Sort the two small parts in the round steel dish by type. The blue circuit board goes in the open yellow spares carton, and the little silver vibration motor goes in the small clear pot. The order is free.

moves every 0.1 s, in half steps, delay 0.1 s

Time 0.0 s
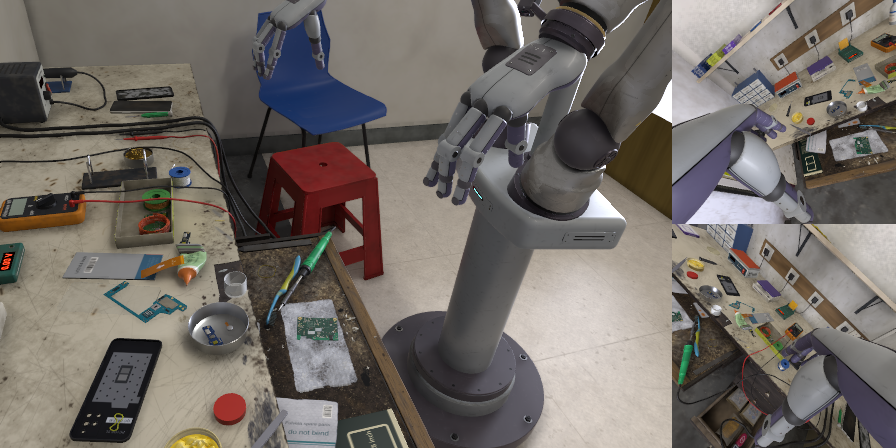C536 R483589509500600500416500446105t516488636i528615637m505616638r482616634 L547571381500600500584500555106t517512636i528385637m506384638r482384634

hold
Lm500501500
Lm500519500r501510502
Lm500542495r504541499
Lm500565476r506570479
Li500501500m500561461r506570459
Lr503544462
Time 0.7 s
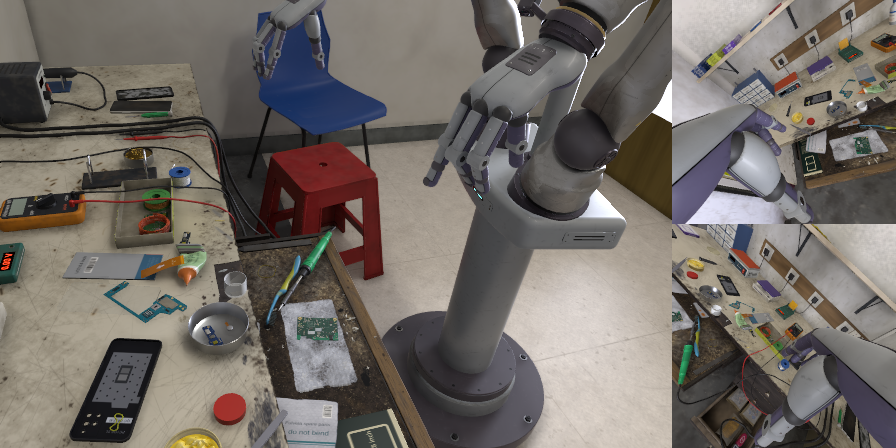C536 R483589509500600500416500446105t516488636i528615637m505616638r482616634 L547571381501600500584499555084t517512636i528385637m506438627r487438627

hold
Lr500505490
Li500501500m500501498r500503491
L490508500500496500500t500494501i499509501r500503493
L473520501502488500500t500489501i499514501
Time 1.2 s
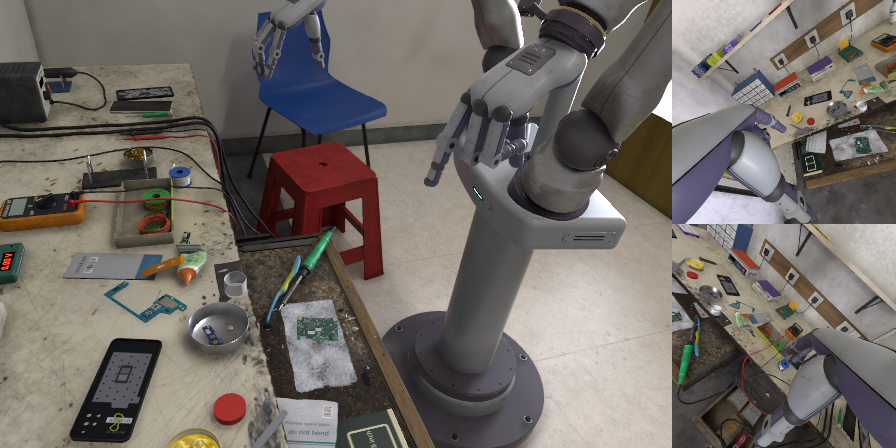C536 R483589509500600500416500446105t516488636i528615637m506616638r482616634 L546572381500600500583499556069t517511636i528388638m506464599r489469589

L455534504502482502500t500488501i499514501
L440546505501476504500t500488500i499512500
L428554507501472504500t500489500i499511500
L422558506503468505500t500488500i499510500
L422558506503468505500t500488500i499511500
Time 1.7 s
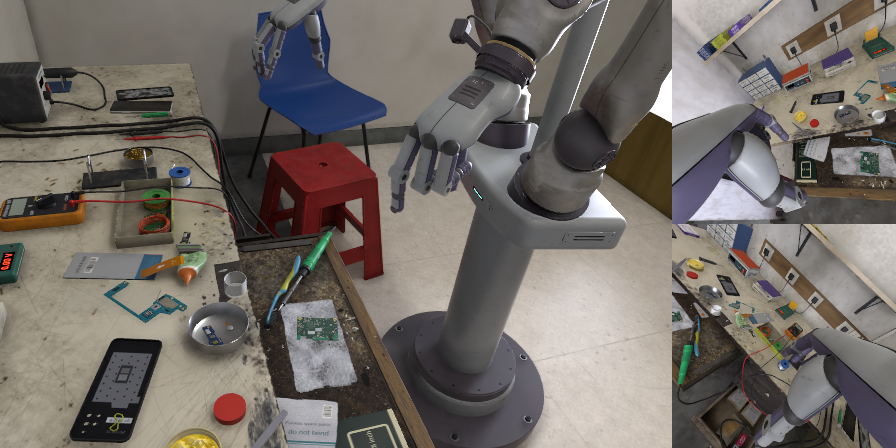C536 R483588509500600500416500446105t516488636i528615637m506616638r482616634 L529585382498600502568500573040t517493637i526409638m506464599r489470588

L422560506501468504500t500489500i499511500
L421560508501468506500t500490500i499512500
L421560508503466507500t500491500i499508500
L424560507503466507500t500491500i500506500
L422558506503468505500t500499500
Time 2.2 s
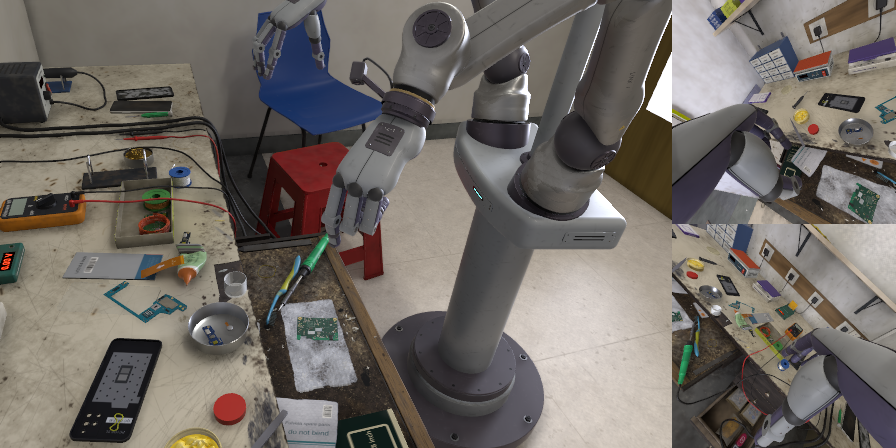C536 R483589509500600500416500446105t516488636i528615637m506616638r482616634 L508601384493600503542500591018t517478637i525423639m505464599r489470588

L422558506501468504500t501491498i499514496m500501498r500500498
L421560508501468504500t500499500i500502500m500500499r500499500
L421562508501468504500t500496500m500500501r500500501
L422564506503466505500t500490498i499507498m500500499r500501499
L428566507503466507500t502476493i498522491m500502495r500502495
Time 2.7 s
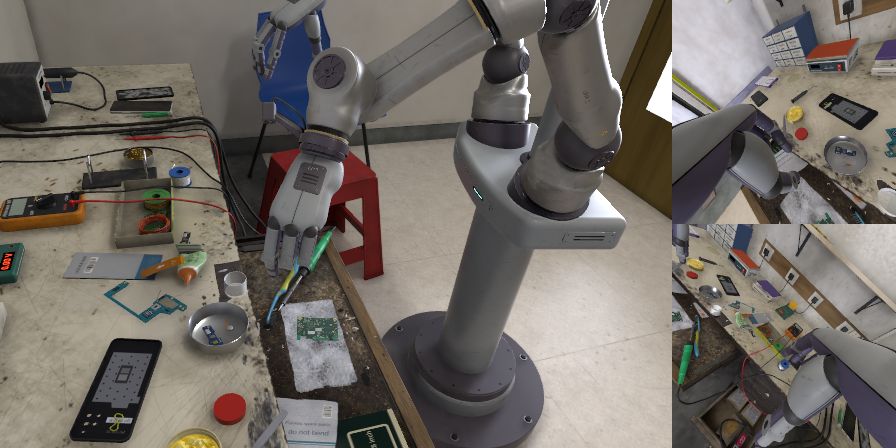C536 R483589509500600500416500446105t516488636i528615637m506616638r482616634 L486618386489599503513499599008t517471636i524429638m506464598r489469588

L436572507501468504500t499500500i500497500m500500501r500500501
L444574506501470504500t499508502m500499502r500499502
L456570506501474504500
L469558505499480504500
L477544502500486502500
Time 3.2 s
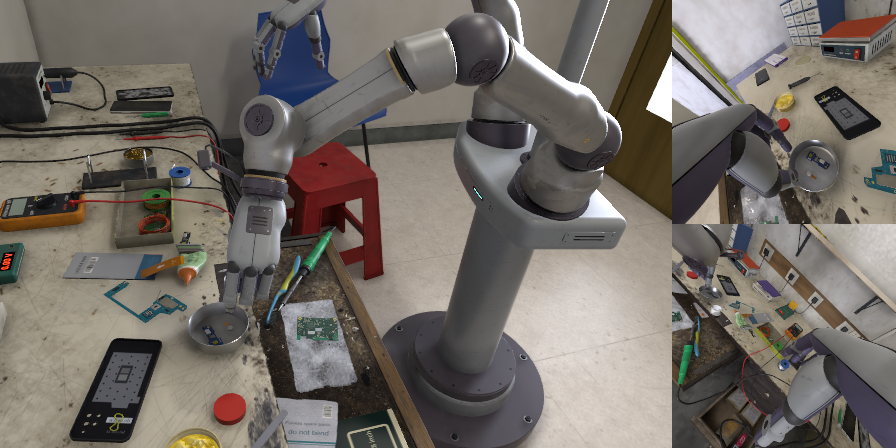C536 R483589509500600500416500446105t516488636i528615637m506616638r482616634 L472637387485599501486497599010t516471636i524426638m505463599r489469588

L488524500500490500500
L496510499500496500500
hold
hold
L498500500
L494510497
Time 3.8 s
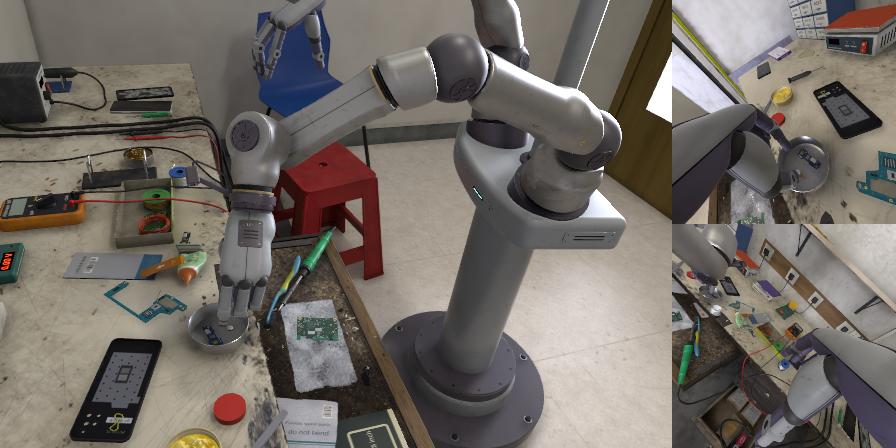C536 R483589509500600500416500446105t516488636i528615637m506616638r482616634 L470640387485599500482497598011t516472637i524426638m506463599r489469588

L491520494
L493526493
L501526496
L513520498
L520510500
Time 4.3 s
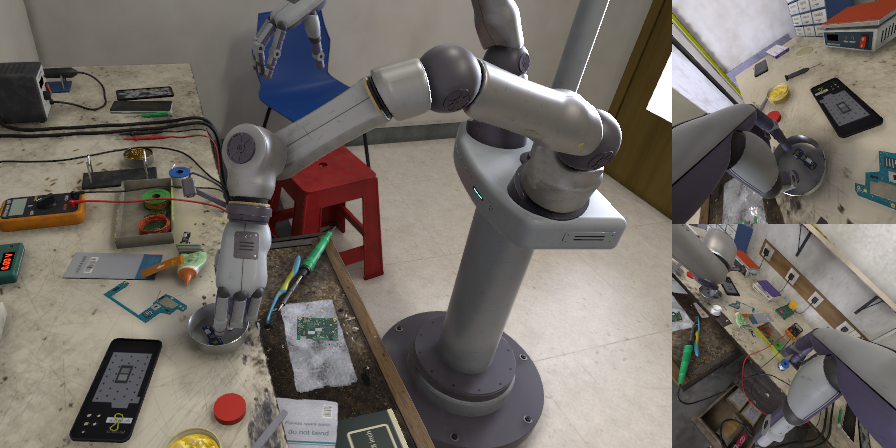C536 R483589509500600500416500446105t516488636i528615637m506616638r482616634 L470646386485599500482497598011t516472637i524426638m505463599r489469588

L517502497500510500500
L511500496500520500500
L507500493500524500500
L505500493502524500500
L505500493502524500500
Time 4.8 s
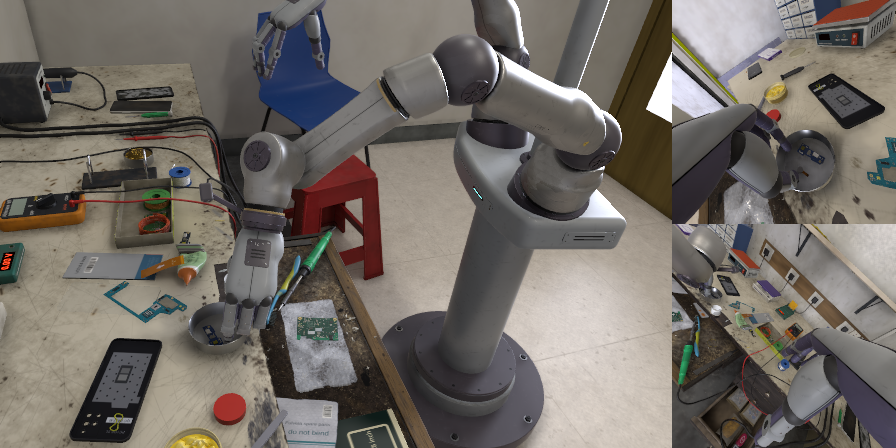C536 R483589509500600500416500446105t516488636i528615637m505616638r482616634 L473647385485599502497497600011t516472637i524426638m505463599r489469588

L505498493500524502500
L505500495500522500500
L505500493500522500500
L503500496
L502500498500504500500
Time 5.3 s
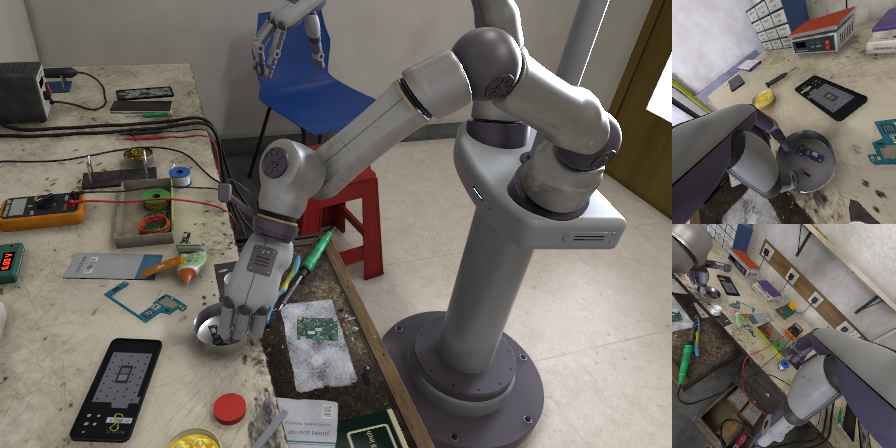C536 R483589509500600500416500446105t516488636i528615637m505616638r482616634 L475647383486599505518497598011t516472637i525426638m506463599r489469588

hold
hold
L503500496500510500500
L505500493500520500500
L505500493500526500500
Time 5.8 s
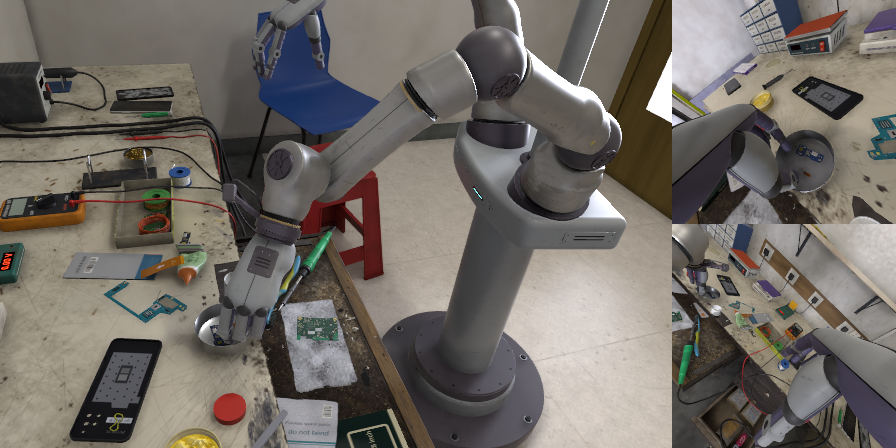C536 R483589509500600500416500446105t516488636i528615637m506616638r482616634 L475647383486599506523497597011t516472637i525426638m506463599r489469588

L503498494500524500500
L503500494502514500500
hold
L500500500
hold
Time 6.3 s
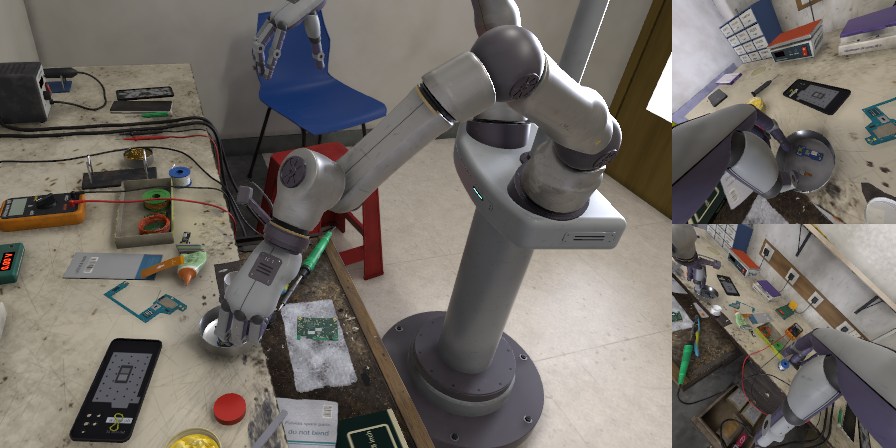C536 R483589509500600500416500446105t516488636i528615637m505616638r482616634 L476647382487599509536496593011t516472637i524426638m505463599r489469588

hold
L496500501500488502500
L491500504500476502500
L489500506500470502500
L491500504500468502500
L493500503498466502500
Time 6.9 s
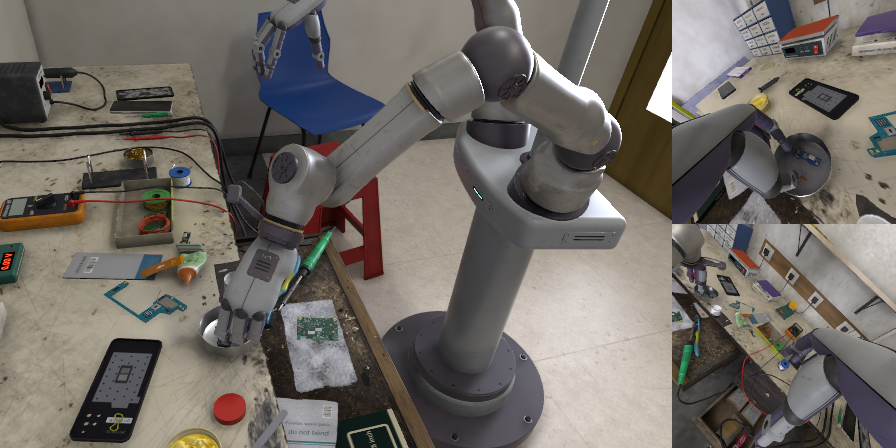C536 R483589509500600500416500446105t516488636i528615637m506616638r482616634 L474647383484599506519497598011t516472637i525426638m505463599r489469588

L493500505498466502500
L493500505500466502500
L493500503500468502500
L491500503500466502500
L491498504500466502500
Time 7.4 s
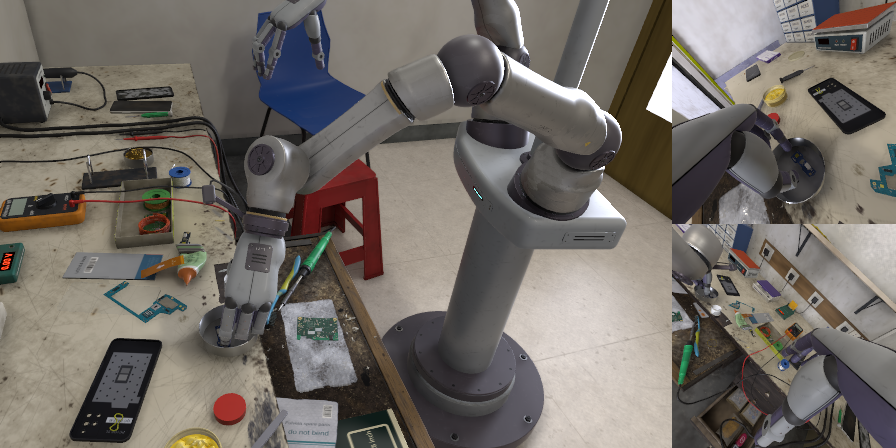C536 R483589509500600500416500446105t516488636i528615637m506616638r482616634 L472646383481598500488498599011t516472637i525426638m506463599r489469588

L493500505500466502500
L493500505498466502500
L491502504498466502500
L491502504500468502500
L493506505500472502500
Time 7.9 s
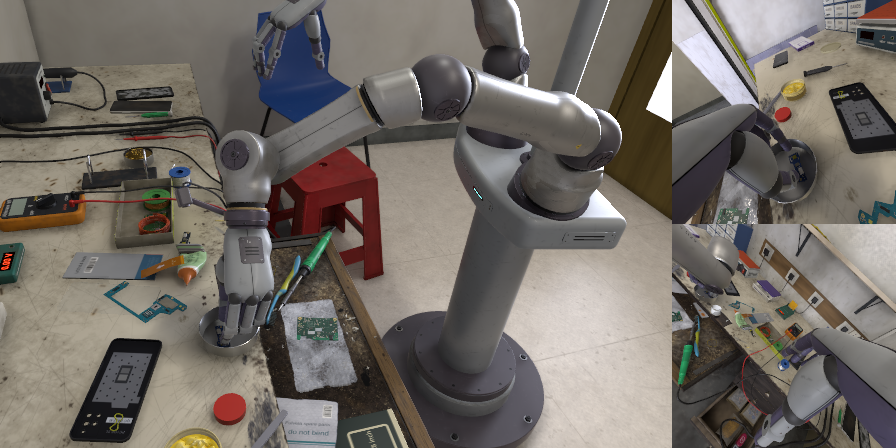C536 R483589509500600500416500446105t516488636i528615637m506616638r482616634 L470646384480598493459498591011t516472637i525426638m505463599r489469588

L493510505500478502500
hold
hold
L500500500
hold
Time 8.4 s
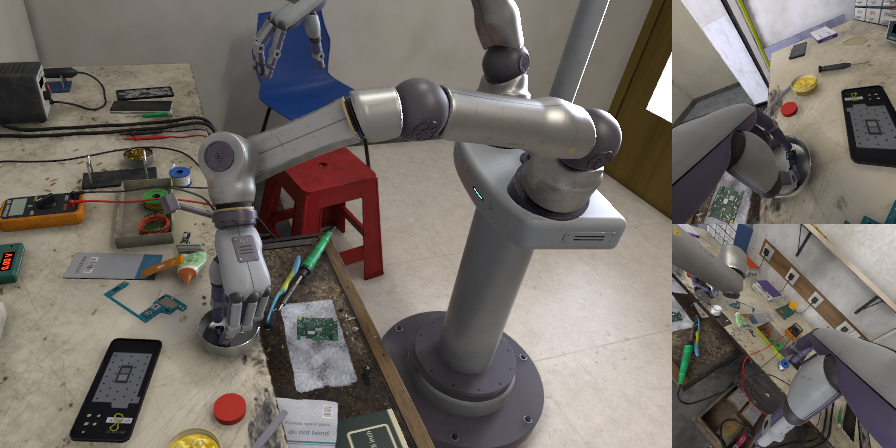C536 R483589509500600500416500446105t516488636i528615637m505616638r482616634 L469648385480597490445497584011t516472637i525426638m505463599r489469588

hold
L500502500
L500504500
L500506498
L500506498
L500504500500498500500
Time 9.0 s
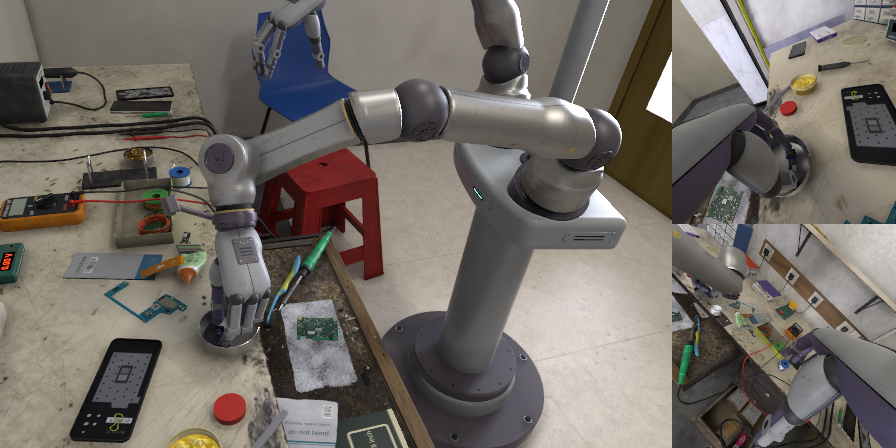C536 R483589509500600500416500446105t516488636i528615637m505616638r482616634 L469649385480597490446497584011t516472637i525426638m505463599r489469588

L500504500
L498504500
L500504500
L500506500
L500500500
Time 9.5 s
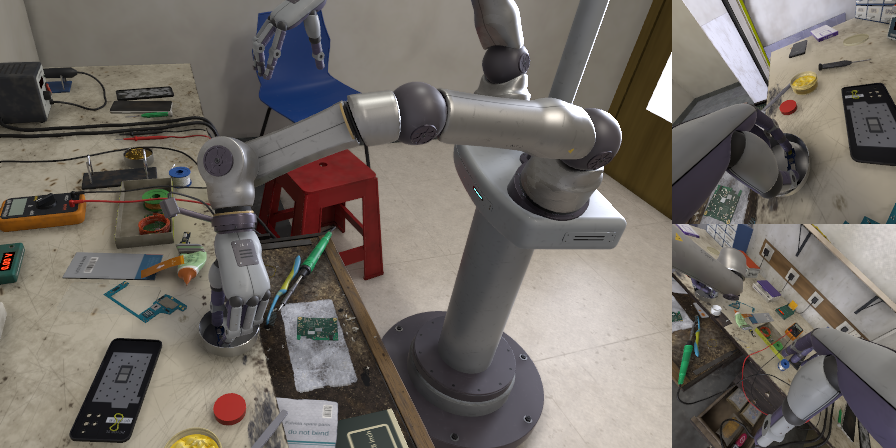C536 R483589509500600500416500446105t516488636i528615637m506616638r482616634 L469650385480597490445497583010t516472636i525426638m506463599r489469588

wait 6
L500502500
Lt500500501
hold
hold
hold
Lt500496500i500501501
Lt500493499i500504500
hold
Lt500494500i499506500
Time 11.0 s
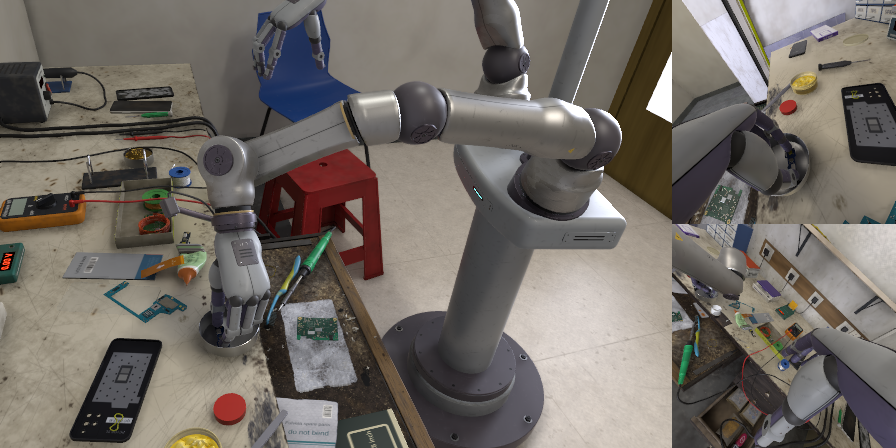C536 R483589509500600500416500446105t516488636i528615637m506616638r482616634 L469649385480597490445497583007t517469637i524428638m505463599r489469588

Lt500496499i500503499
Lt501492498i500507498m500502497r500501497
Lt501489497i499510497m500502495r500502495
Lt501491497m500502495
Lm500502495r500501495
Lm500502495r500501495
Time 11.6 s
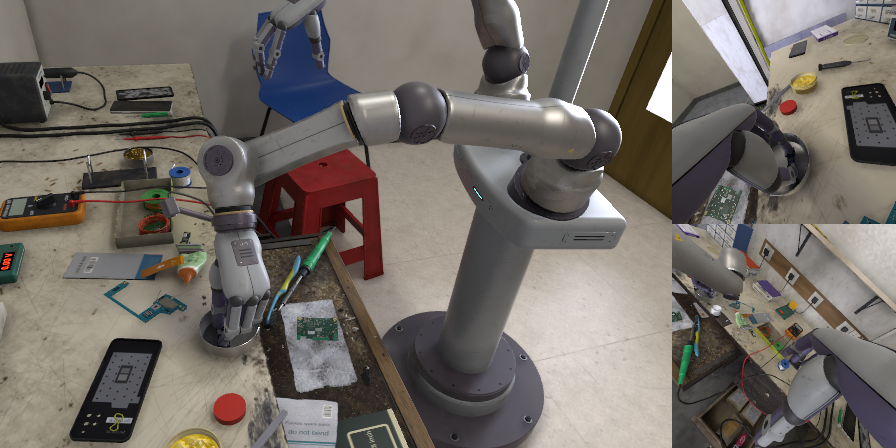C536 R483589509500600500416500446105t516488636i528615637m506616638r482616634 L469649385480597490445497583003t516467637i524430638m506465594r489471584

Lm500502495r500501495
Lm500502495r500501495
L500500500m500501495r500501495
L500498500m500501495r500501495
L500492500t501492498i500507498m500501495r500500495
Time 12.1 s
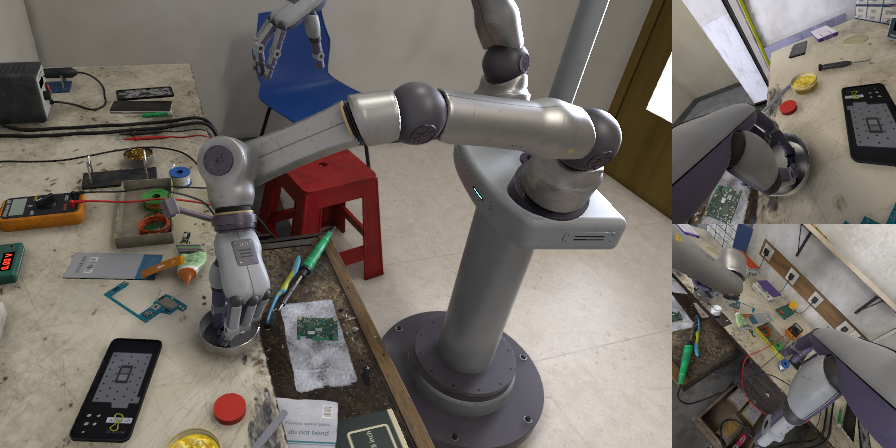C536 R483589509500600500416500446105t516488636i528615637m505616638r482616634 L469649385480597490445498583001t516467637i524430638m505468587r489472577

L500484500t501496499i500504498m500500496
L500478500i500503499m500499499r500499500
L500478500m500499502r500499503
Lm500499504r500499504
Lm500499504
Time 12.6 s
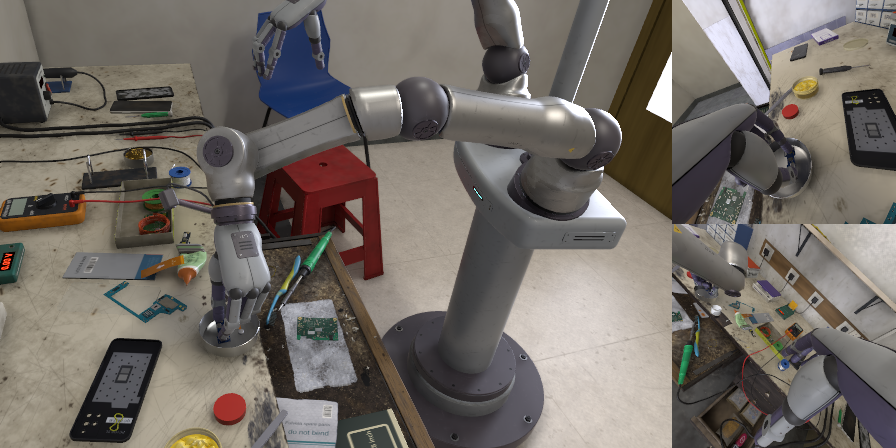C536 R483589509500600500416500446105t516488636i528615637m506616638r482616634 L469645385480597490445498583001t516466636i524429638m505468584r489472574

L500500500
hold
L500496500
L500476500498504500500m500500501r500500502
L500456502498510500500
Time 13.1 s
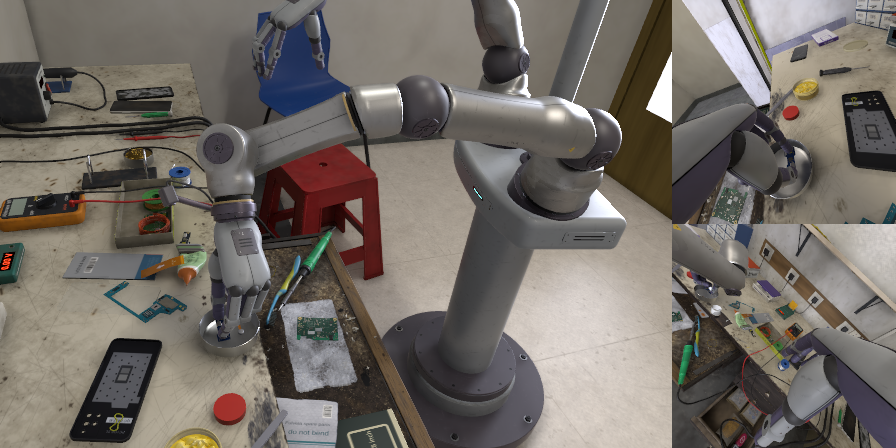C536 R483589509500600500416500446105t516488636i528615637m506616638r482616634 L469643385480597489446498584002t516466636i524429638m505467587r489471577

L494446509496520499500
L487446518492530499500
L478458531490534498500
L468474541492536499500
L463486548492536501500
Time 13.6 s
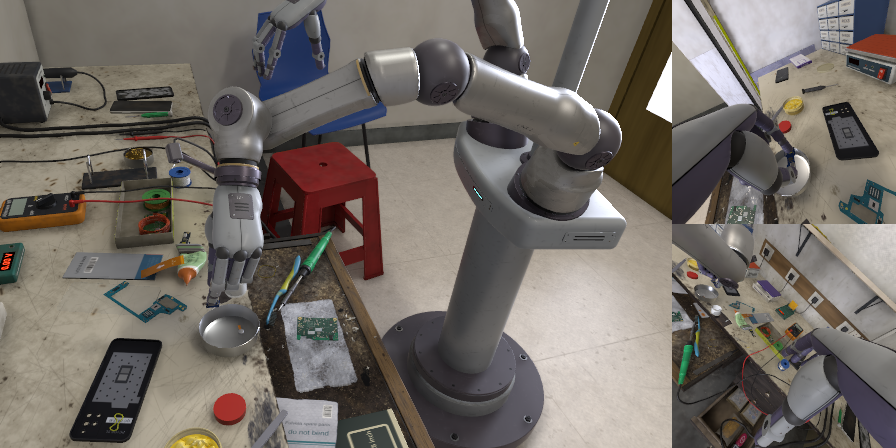C536 R483589509500600500416500446105t516488636i528615637m506616638r482616634 L464631391479597489470504595002t516466636i524429638m505467588r489471578

L462494550490534500500
L462498550490534498500
L463500548492536499500
L462498550492536501500
L464498550492534501500
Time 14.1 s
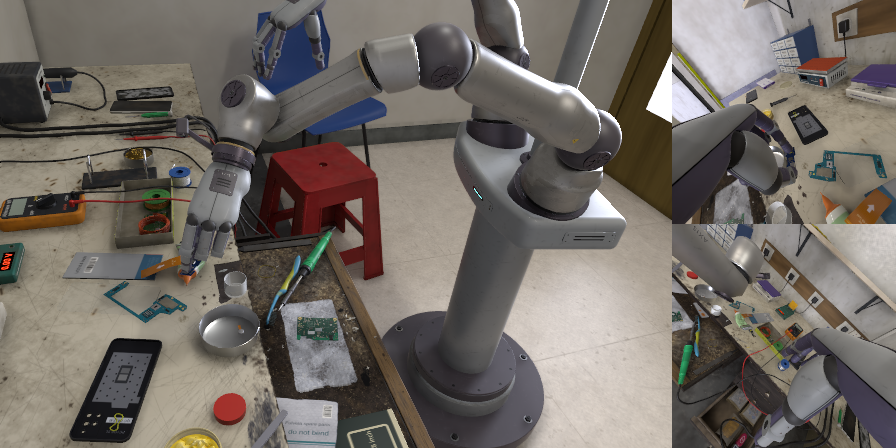C536 R483589509500600500416500446105t516488636i528615637m505616638r482616634 L453630404476596488503513599002t516466636i524429638m506467588r489471578

L462498550492536499500
L462498550492536499500
L462498550492534501500
L462498550492534501500
L462498550492536499500
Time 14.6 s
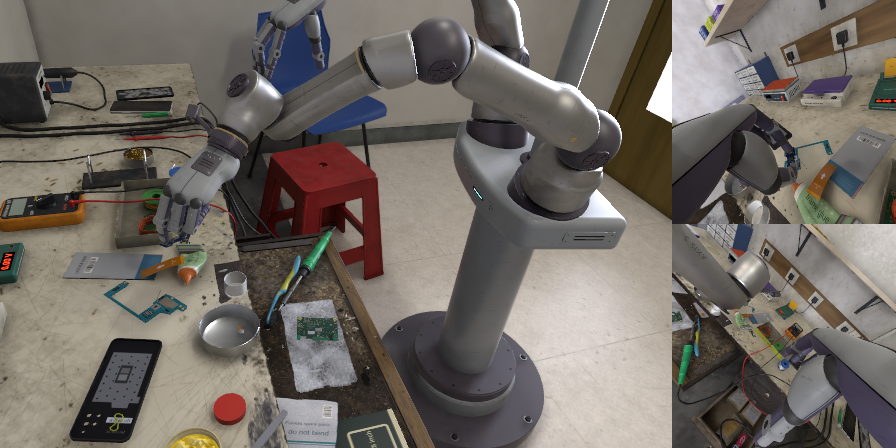C536 R483589509500600500416500446105t516488636i528615637m505616638r482616634 L444629417473596489532520593002t516466636i524429638m506467588r489471578

L462498550492536499500
L463498548492534501500
L462498550492536501500t501495499i500505499m500500499r500500499
L462498550492536501500i500506498m500501498r500500497
L463498548492534501500t501493499i500507498m500501496r500500496
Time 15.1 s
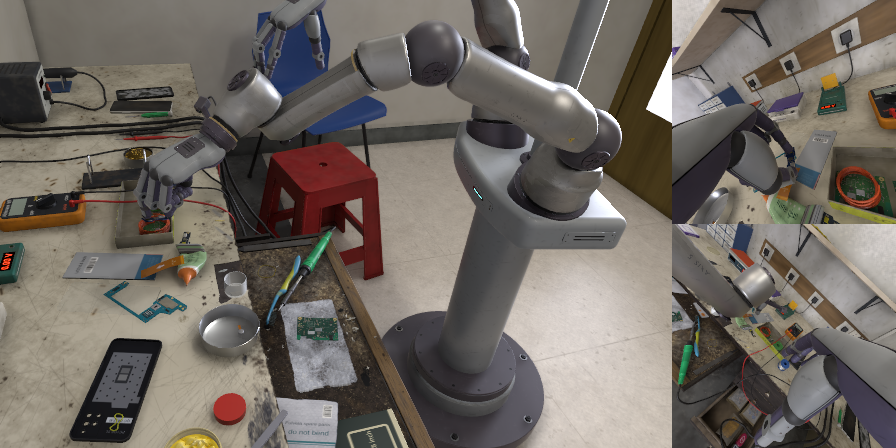C536 R483589509500600500416500446105t516488636i528615637m506616638r482616634 L432629432471595490564527572002t516466636i524429638m505467587r489471577

L463498548492534499500m500501495r500501495
L463496548490536498500t501491498i499508498m500501495r500500495
L462498550492536501500t501492498i500507498m500500496
L462498550492534501500t501491498i499508498m500500497r500500498
L462500550492534501500m500500498
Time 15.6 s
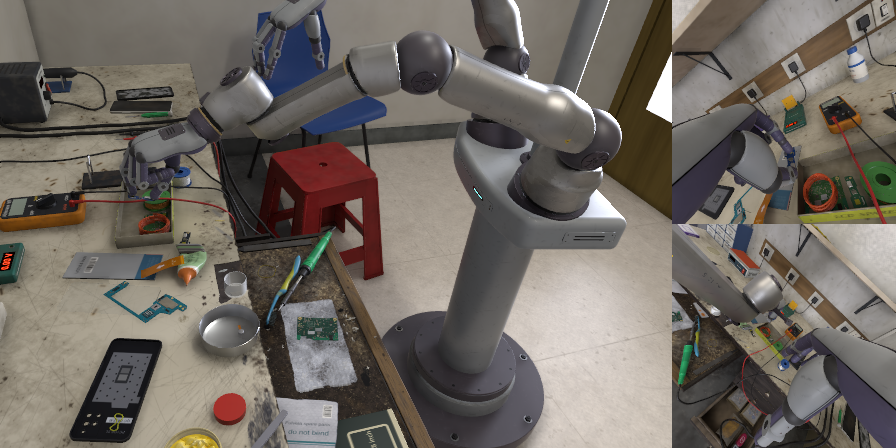C536 R483589509500600500416500446105t516488636i528615637m505616638r482616634 L422628446469595492584531545001t516466637i524430638m505468580r489472571

L461504550492536501500t501493498i499507498m500500498
L466518543492534501500t501494498i500506498m500500499
L473532536492532501500t501495498i500505498m500500501
L483542517494522499500t501496499i500504499m500500503r500500501
L493542505498510500500t501497499i500503499m500500504r500500503
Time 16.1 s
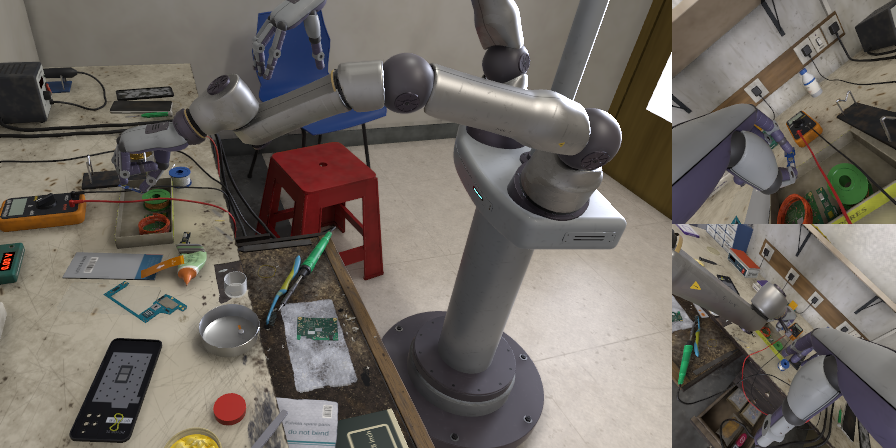C536 R483589509500600500416500446105t516488636i528615637m505616638r482616634 L414635456468595494593532516001t516467636i524429638m506468580r489472571

L498526502m500499505r500500504
Lm500499505r500500505
Lm500499504
L500500498
hold
L500502498
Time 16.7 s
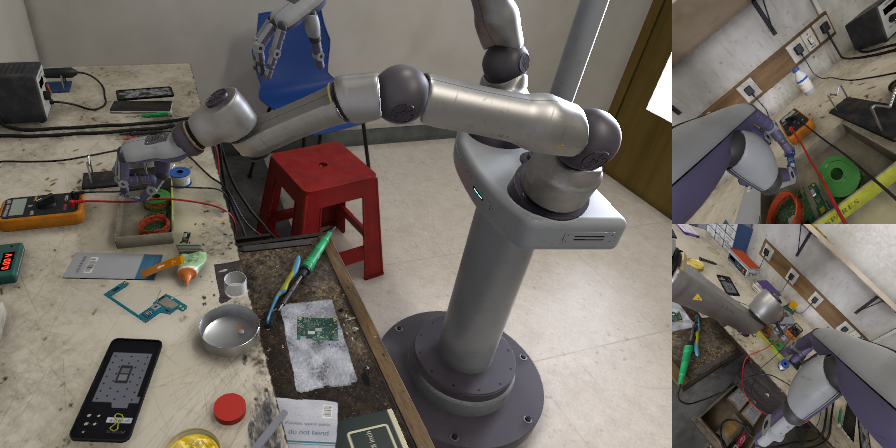C536 R483589509500600500416500446105t516488636i528615637m505616638r482616634 L414638456468595495593533515002t516467636i524430638m505467586r489472577

L502512498500500498500
L502524498
L502530498500500498500
L502528498
L500522500
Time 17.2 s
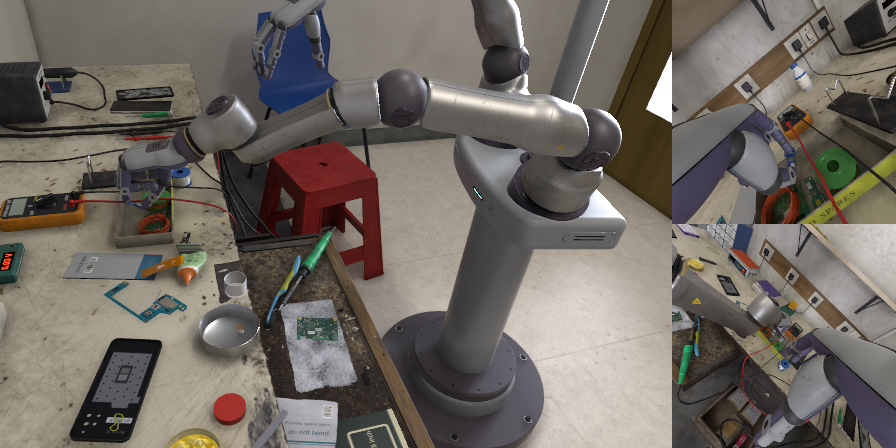C536 R483589509500600500416500446105t516488636i528615637m505616638r482616634 L414643456469595495594531515002t516467636i524430638m505467587r489472577

L500514500
L500508500
L500504500
hold
hold
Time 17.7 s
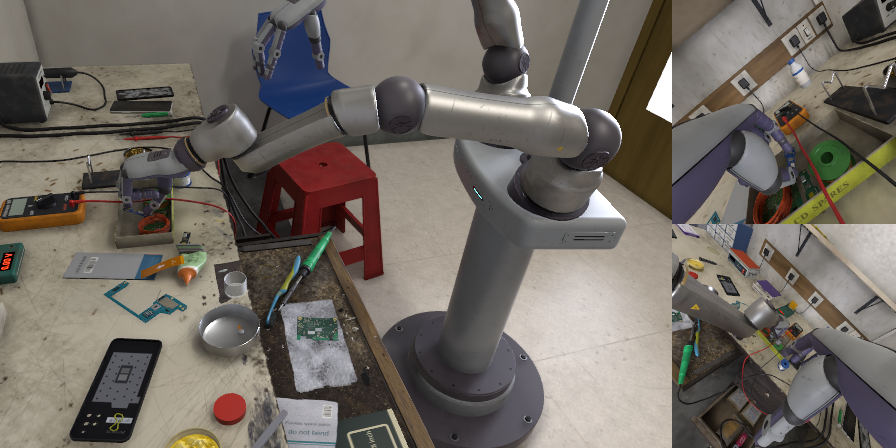C536 R483589509500600500416500446105t516488636i528615637m505616638r482616634 L414646456469595495594531515002t516467636i524430638m505467587r489472577

Lm500500502r500499501
Lt501498500i500502500m500499504r500499504
Lt500502500i500499500m500498508r500498508
Lt500504500i500498500m500497509r500498509
Li500497500m500497508r500498508
hold
Lr500500502
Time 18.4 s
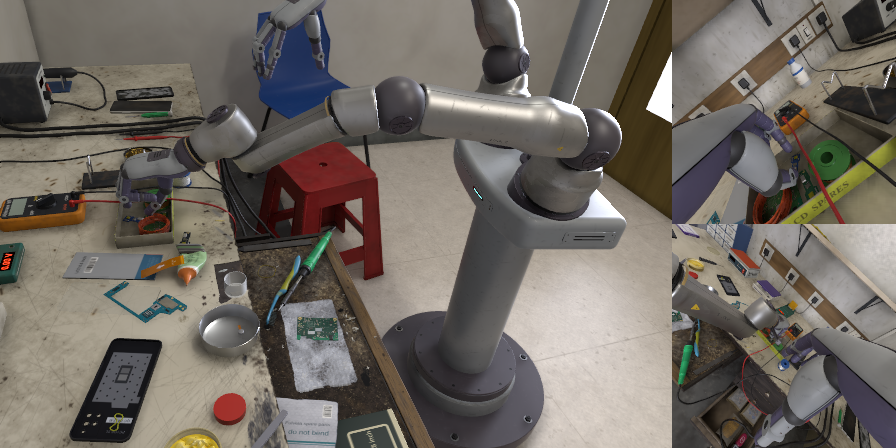C536 R483589509500600500416500446105t516488636i528615637m505616638r482616634 L414646456469595495594531515008t516470636i524427638m505464597r489469587

L500496500m500500501
L500474500
L500448500502496498500
L503434496504482499500
L510436492504470499500t500498500i500502500
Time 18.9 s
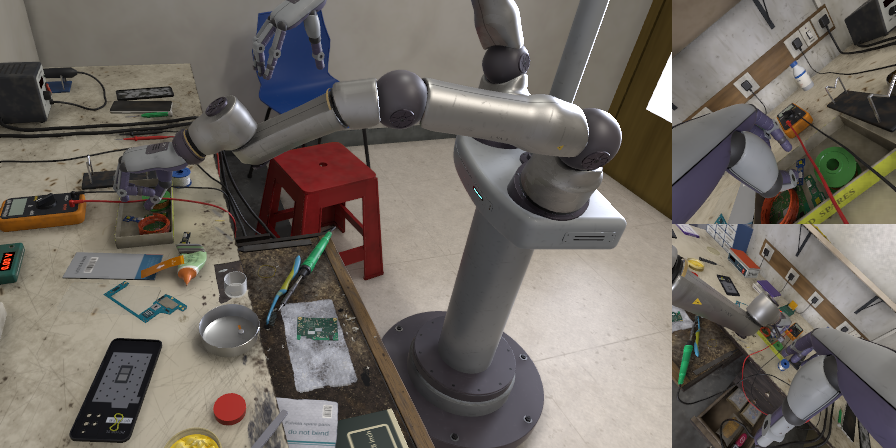C536 R483589509500600500416500446105t516488636i528615637m505616638r482616634 L414638456470595495593531518009t516471636i524427638m505464599r489469588

L522446480505464497500t500496500i499507500
L532460467507462497500i499504500
L540478456506462499500t500497500i500504500
L545494451506464499500t500497500i500504500
L546504447507464497500
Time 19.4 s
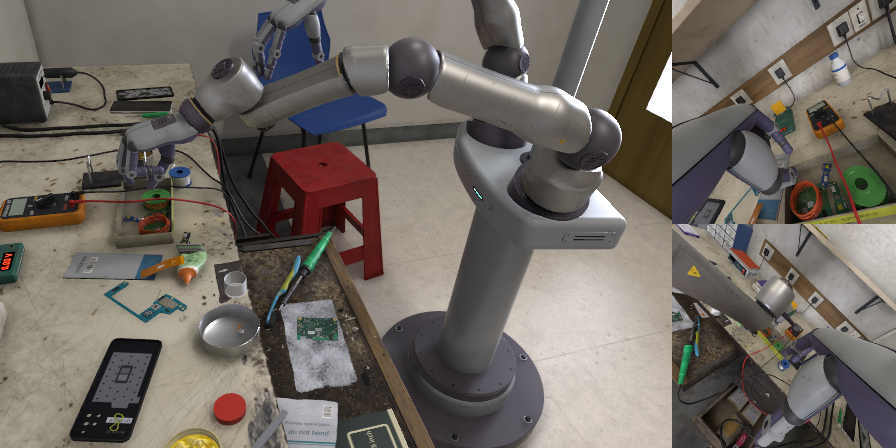C536 R483589509500600500416500446105t516488636i528615637m505616638r482616634 L422628447473596491582528550002t516467636i524432638m506464599r489469588

L546506449507462497500t500497500
L547506452507462497500t500501500
L547504452507464497500t500496499i499504498m500501498r500500498
L546504449507464497500t500499500i500500501m500500499r500500501
L546506449507462497500t500499500i500501500r500500501
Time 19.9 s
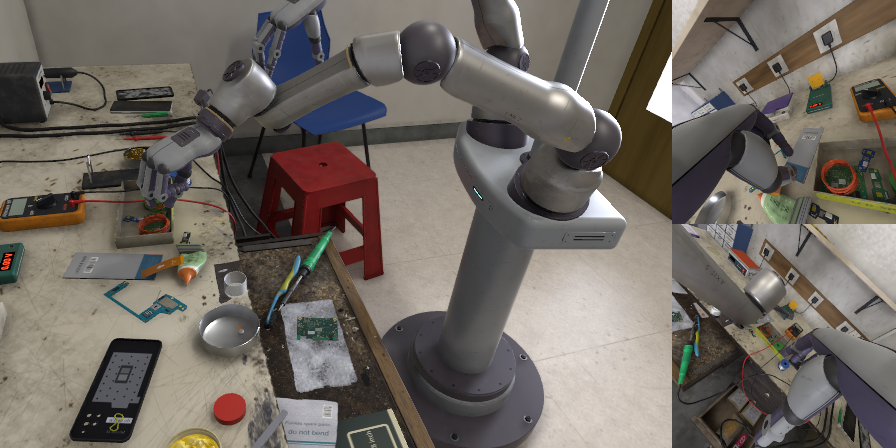C536 R483589509500600500416500446105t516488636i528615637m506616638r482616634 L435629433478597489560522577000t517464636i523437637m506464598r489469587

L546506449507462497500t500497499i500504499m500501498r500501498
L546506449507464497500t500500501i500499500m500500501r500499500
L546506449507464497500t500499500i500501500m500500501r500500499
L546504449507462497500t500496499i500503499m500501498r500500498
L545504451507464497500t500499500i500498500m500500501r500500501
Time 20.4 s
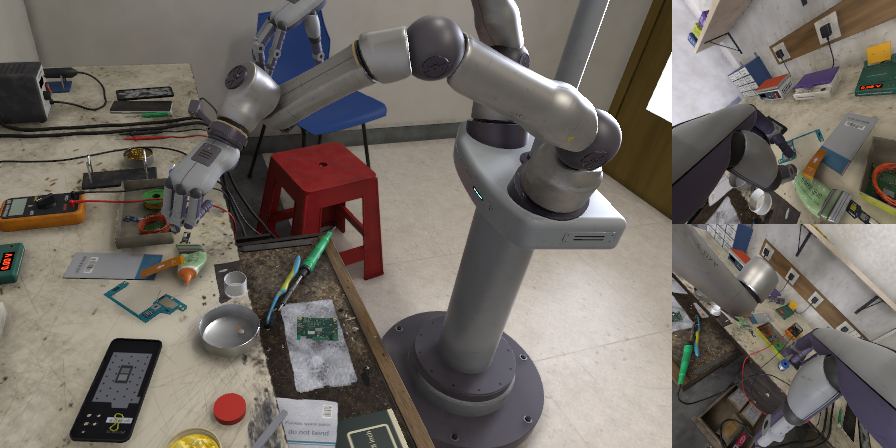C536 R483589509500600500416500446105t516488636i528615637m506616638r482616634 L448630420483598489529516594000t517463637i523437638m505464598r489469587

L546504449507464497500i500497501
L546504449507462497500m500500501
L546506449507462497500
L546506449507464497500
L546506449507464497500
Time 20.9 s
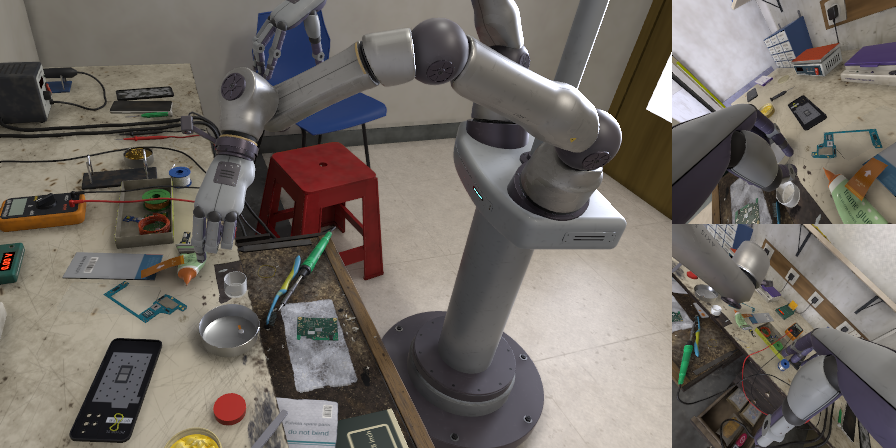C536 R483589509500600500416500446105t516488636i528615637m506616638r482616634 L461631406489599491495509599000t517464637i524435638m505464599r489469588

L546504449507462497500
L545506451507464497500
L543514451507464497500
L538524456507466497500
L526536470505472497500
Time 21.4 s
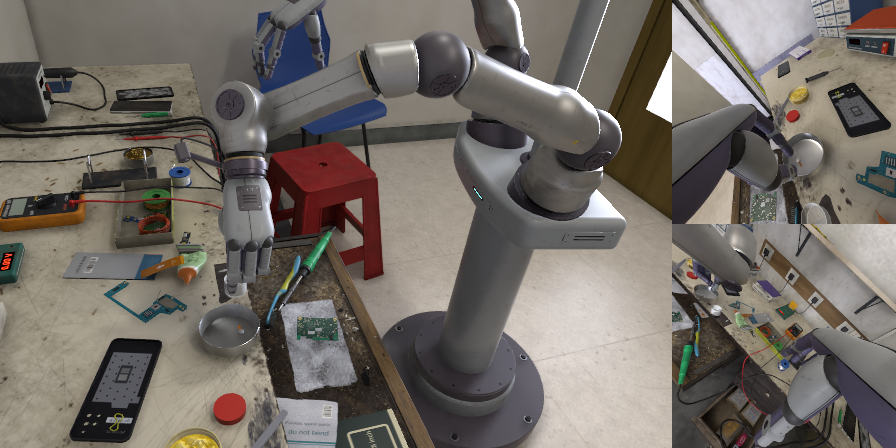C536 R483589509500600500416500446105t516488636i528615637m506616638r482616634 L474634393493600494461503592000t517464637i524435638m505464599r489469588

L513540486502480498500
L503526496
L500508500
hold
L500500500
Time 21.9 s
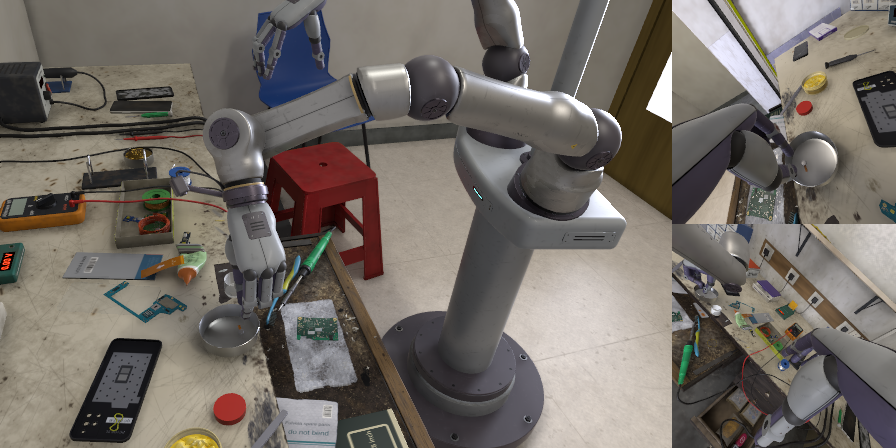C536 R483589509500600500416500446105t516488636i528615637m505616638r482616634 L477641390495600495451501587000t517464637i524435638m506464599r489469588

L500502500
L495514493500498500500
L490528488
L492536490
L495534495
L496522497
